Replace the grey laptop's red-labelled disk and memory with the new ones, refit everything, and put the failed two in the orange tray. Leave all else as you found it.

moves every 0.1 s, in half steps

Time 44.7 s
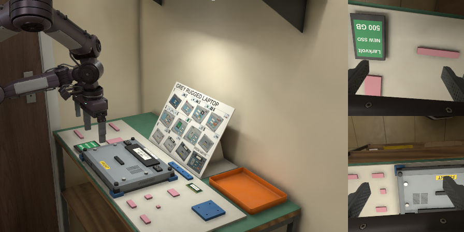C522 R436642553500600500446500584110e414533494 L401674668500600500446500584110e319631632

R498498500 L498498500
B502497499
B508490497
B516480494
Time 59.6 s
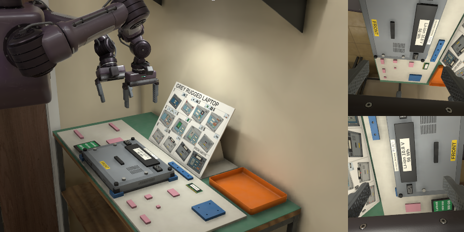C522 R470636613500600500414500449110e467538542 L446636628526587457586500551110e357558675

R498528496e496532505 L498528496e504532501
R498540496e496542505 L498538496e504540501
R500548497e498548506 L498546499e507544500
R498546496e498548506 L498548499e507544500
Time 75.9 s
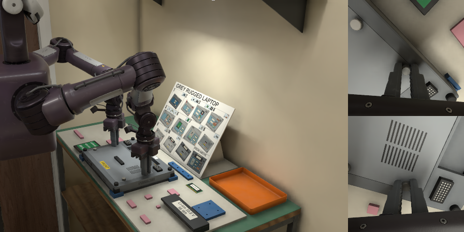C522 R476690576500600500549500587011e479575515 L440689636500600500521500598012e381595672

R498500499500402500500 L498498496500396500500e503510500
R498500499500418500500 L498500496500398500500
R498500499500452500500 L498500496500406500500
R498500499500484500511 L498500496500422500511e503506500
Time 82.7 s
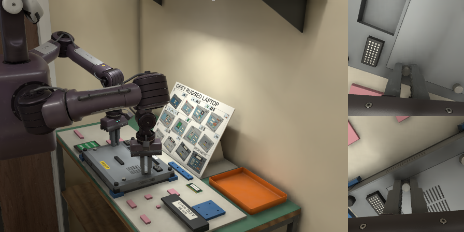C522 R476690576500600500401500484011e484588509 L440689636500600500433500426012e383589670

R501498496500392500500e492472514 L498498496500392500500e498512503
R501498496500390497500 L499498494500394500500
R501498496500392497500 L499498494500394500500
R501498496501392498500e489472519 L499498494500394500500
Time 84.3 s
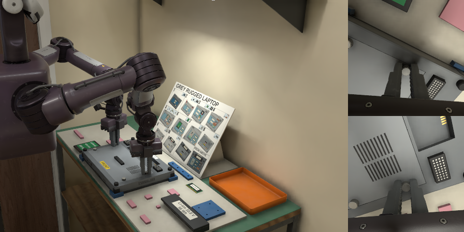C522 R476690576500600500594500535011e480576514 L440689637500600500552500585012e381595671

R501500496500394500500e499502504 L501498496500394500500
R501500496500394500500e502506501 L501498496500392500500e504500498
R501500496501392498500e499502504 L501498496500392500500e504492498
R501500496501394498500 L501498496501396498500
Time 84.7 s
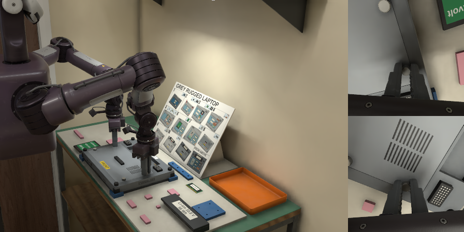C522 R476690576500600500539500592011e480576514 L440689636500600500474500597012e381595671

R501500496501404498500 L501498496501404498500
R501500496500420497511 L501498496500420500511e502504501
R501500496500454497500 L501498496500454500500
R501500496500484500500 L501498496500484500500
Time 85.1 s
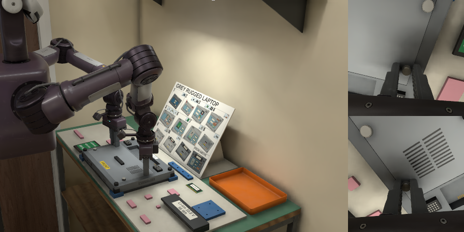C522 R476690576500600500493500600011e478572517 L440689636500600500433500574019e381596671

hold
hold
R498498499
hold
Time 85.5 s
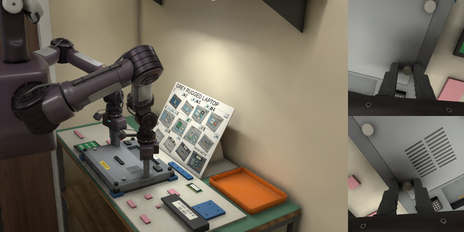C522 R477690576500600500492500600022e478572517 L441689636499600500432500574023e381596671

hold
hold
hold
R500498497500534500500 L498498499500534500500
R498498499500568500500 L498498499500568500500
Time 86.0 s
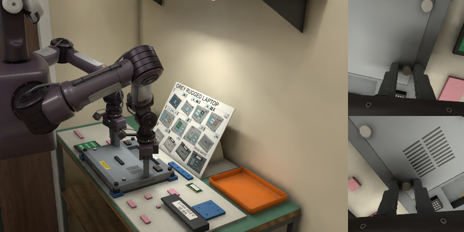C522 R477690576500600500502500600022e478573516 L440689636500600500440500580023e381596671

R500500497500590500500 L500500497500590500500
R498500496500602500500 L500500497500602500500e507486497
R500500497500606500500 L500498497500606500500
R500498497500606500500 L500496497501606498500
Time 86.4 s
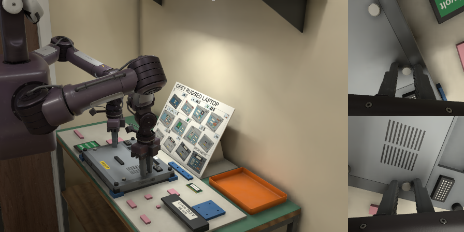C522 R476690576500600500568500573022e481579513 L441689636500600500509500600023e382593671

R500498497500606500500 L497498498500606500500e504486498
R497500498500606500500 L498498499500606500500
R500500497500608500500 L500498497500608500500
R500498497500608500500e506524495 L500500497500608500500e509486494
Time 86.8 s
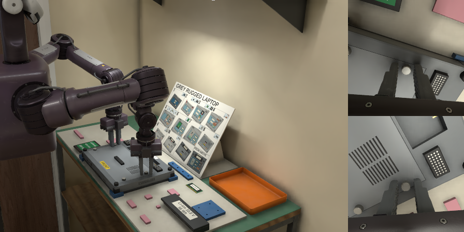C522 R476690576500600500600500501022e483586510 L440689636500600500578500562023e382591671

R500498497500606500500 L500500497500606500500
R498500499500606500500 L498498499500606500500
R498500499500606500500 L497498498500608500500e509484494
R498498499500606500500 L498498499501606498500
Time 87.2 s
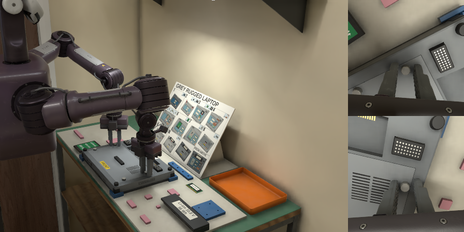C522 R477690576500600500570500428022e484591508 L441689636500600500599500486023e383587670

R498498496500606500500e501508498 L498498499501606498500
R498500496500606500500e498496506 L500498497500606500500
R498498499500606500500 L498498499500606500500e508500496
R498498499500608500500e499500504 L498498499500606500500
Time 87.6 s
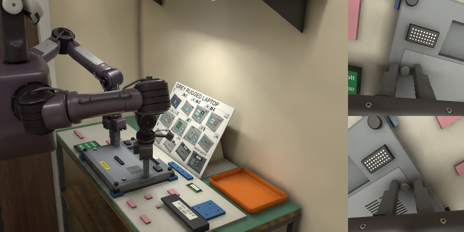C522 R476690576500600500497500400022e484592507 L441689636500600500559500419023e384585669

R498500499500608500500 L498498499500608500500
R498498499500606500500e499498504 L500498497500608500500e506506499
R500500497500606500500e499498504 L498498499500606500500
R498498499500606500500e499498504 L498500499500606500500
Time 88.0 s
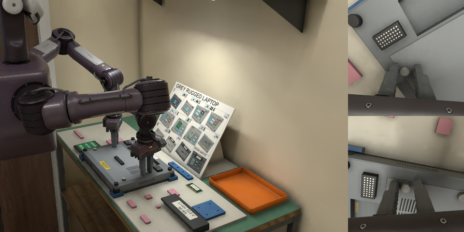C522 R477690576500600500425500434022e484592508 L440689636500600500482500402023e384585669

R498500499500608500500e500500503 L500498497500608500500e506506499
R500498497500608500500e500506503 L500498497500606500500
R500500497500606500500e499500504 L498500499500606500500
R498498499500606500500 L498498499500608500500e502506501
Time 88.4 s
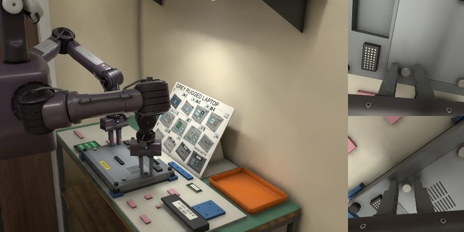C522 R477690576500600500400500508022e484592508 L441689636500600500416500445023e385584669

R497498498502606501500e500502500 L497498498500608500500
R500500497502606501477e500502500 L498498499500604500477
R500498497500596500500 L500498497500596500500
R500498497500580500500 L500498497500580500500
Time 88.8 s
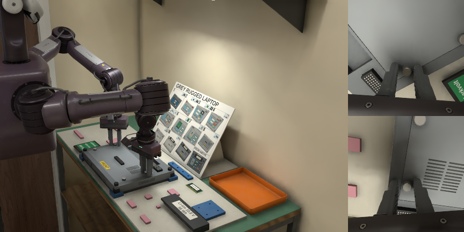C522 R477690576500600500429500570022e485593507 L441689636500600500401500511023e385583668

R500500497500548500500 L498498499500548500500
R501500496 L500498497
hold
hold
hold
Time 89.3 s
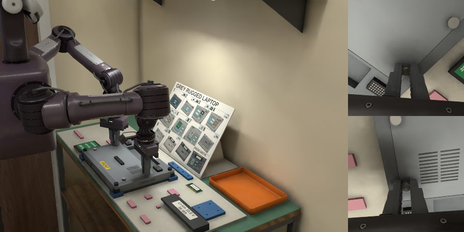C522 R476689576500600500452500588011e485595507 L440689636500600500408500540012e385583668

hold
R501500496500466500500e498488506 L500498497500466500500
R501500496500432500500 L500498497500430500500
R501500496500410500500 L500498497500410500500
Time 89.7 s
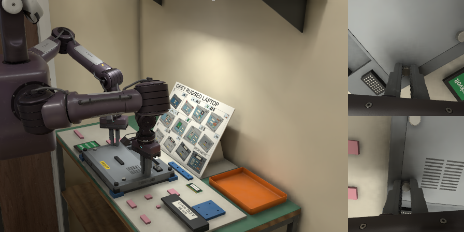C522 R476689576500600500432500573011e484593507 L440689636500600500401500515011e384584669

R501500496500398500500e495478514 L500498497500400500500
R501500496501392498500 L500498497500394500500
R501500496501390498500e493474513 L500498497500392500500
R501500496498392499500 L500498497500394500500
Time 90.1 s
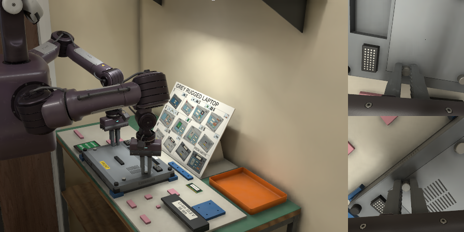C522 R476689576500600501400500504011e484587509 L440689636500600500419500441011e383588670

R501500496498392499500 L498498496500394500500e502512501
R501500496500392497500 L498498496500394500500
R501500496501392498500e490474517 L498498496500394500500
R501500496501392498500 L498498496500392500500
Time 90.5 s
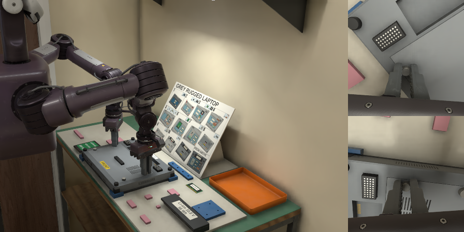C522 R476689576499600500435500424011e482582512 L441689636500600500497500400011e382591671

R501500496501392498500 L498498496500392500500
R501500496501392498500e486472519 L498498496500394500500e503508502
R501500496501390498500e492484514 L498500496500394500500
R501500496501390498500e498498506 L499500494500394500500
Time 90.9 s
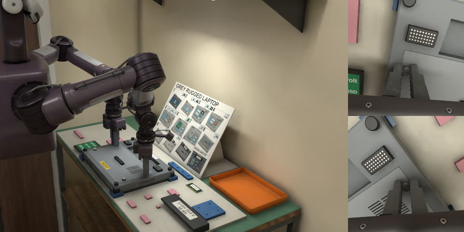C522 R476689576499600500511500401011e480577514 L440689637500600500570500429011e381593671

R501500496501392498500e500506503 L499500494500392500500
R501500496501392498500 L499500494500392500500
R501500496501392498500e499502504 L499500494500394500500e506498499
R501500496501394498500e503510500 L499500494500394500500
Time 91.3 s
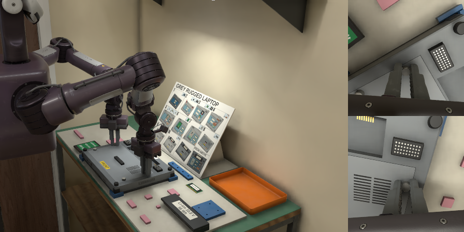C522 R476689576500600500574500432011e480576514 L440689637500600500600500492011e381595671

R501500496501394498500e500504503 L499500494500394500500e503502500
R501500496501392498500e499502504 L499500494500394500500
R501500496500392500500e498500506 L499500494500394500500e506496499
R501500496500394500500e502504501 L499500494500392500500
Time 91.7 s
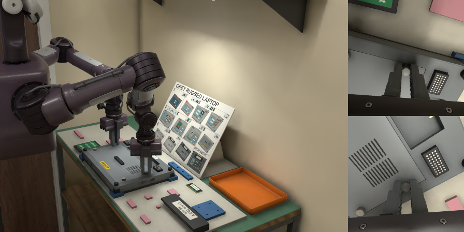C522 R476689576500600500600500506011e480576514 L440689637500600500575500566011e381595671

R501500496501394498500 L501500496500394500500
R501500496501392498500e499502504 L501500496500394500500e500508500
R501500496500392497500e500506503 L501500496500392497500e504492498
R501500496500394497500e501506506 L501500496501392498500
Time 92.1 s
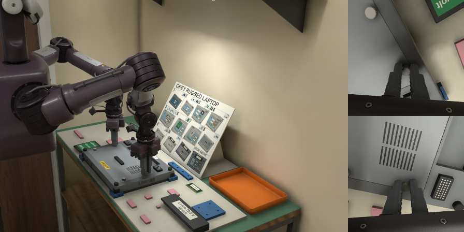C522 R476689576500600500556500583011e480576514 L440689636500600500494500600011e381595671

R501500496498396499500 L501500496500394500500
R501500496500404500500 L501500496500406500500
R501500496500420500511 L501500496500422500512e502504501
R501500496501452498500 L501500496501452498500
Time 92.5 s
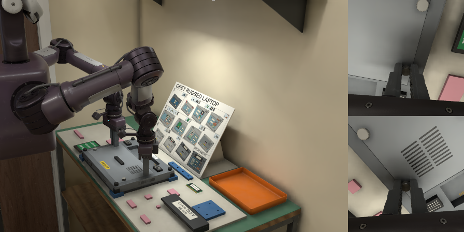C522 R476689576500600500495500600011e478573516 L440689636499600500435499576011e381596671

hold
L500500497500498500500
R500500497500500500500
hold
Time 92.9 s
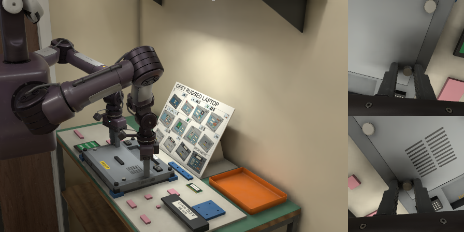C522 R477690576500600500492500600022e478573516 L441689636500600500432499574023e382596671

hold
hold
hold
hold
R498500499500534500500 L500498497500534500500
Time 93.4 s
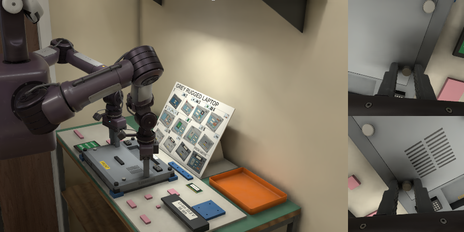C522 R477690576500600500492500600022e478572516 L440689636500600500432500574023e381596671

R498498499500570500500 L498498499500570500500
R500498497500590500500 L498498499500590500500
R500500497500602500500 L500498497500600500500e508488496
R498500499500606500500 L500498497500606500500
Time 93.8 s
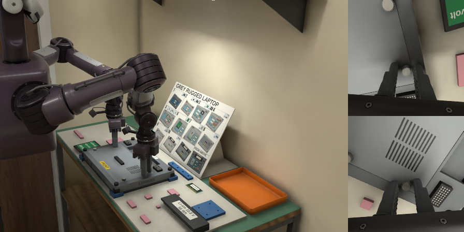C522 R476690576500600500553500585022e480578514 L440689636500600500489500599023e381594671

R500498497500606500500 L500498497500606500500
R500498497500606500500 L498498499500606500500e508486496
R497500498500606500500 L498498499500606500500
R498500499501606498500 L498498496500606500500
